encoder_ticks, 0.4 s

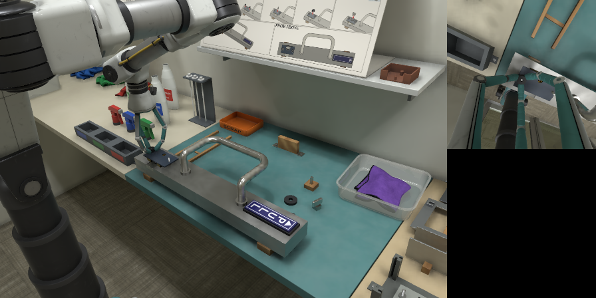R joints 91 8 -119 113 78 -63 -156, 406 99 90, 0 0 -100, -10 -99 0, 14, tips 0 -13 197, 12 8 199, -12 6 198. Torso joints 452. Base. Camera -146 -763 672, 61 59 -52, 66 -75 -8
3079,2142,692,3336,2935,1327,269,14,0,-13,197,12,8,199,-12,6,198,452,0,0,2048

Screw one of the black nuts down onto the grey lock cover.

3048,2158,722,3336,2917,1293,643,25,0,9,189,-21,-12,182,20,-10,182,452,0,0,2048
